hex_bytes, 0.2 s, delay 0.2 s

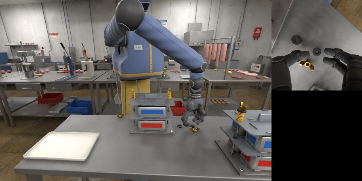R 336 465 729, 3 100 2, 90 -3 43, 39, tips 0 -31 158, 15 30 160, -15 30 160. Base. Camera 485, -1 31 95, 100 2 0

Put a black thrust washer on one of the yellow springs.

7FD7FD843800800800BF6800800800800800800800800800800800800
